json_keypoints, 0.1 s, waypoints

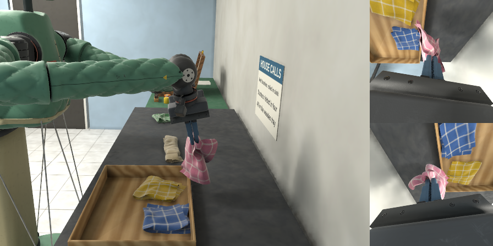R 750 -530 1096, 20 13 -97, -98 -3 -21, 3. L 748 -452 1099, 21 -35 -91, 98 3 22, 3. Base. Camera 720 -1458 1431, 0 96 -29, 100 1 2
{"right": {"points": [725.9, -546.4, 1212.7, 761.7, -530.0, 1098.7, 739.3, -530.6, 1093.9]}, "left": {"points": [722.3, -409.5, 1208.6, 759.3, -451.5, 1101.8, 736.8, -452.2, 1096.8]}, "base": [0.0, 0.0, 0.000]}

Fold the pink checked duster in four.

{"right": {"points": [753.1, -502.1, 1213.0, 788.7, -488.2, 1098.6, 765.3, -489.0, 1093.8]}, "left": {"points": [750.1, -365.7, 1208.2, 786.5, -409.7, 1101.9, 763.1, -410.4, 1096.9]}, "base": [-0.1, 0.0, 0.000]}
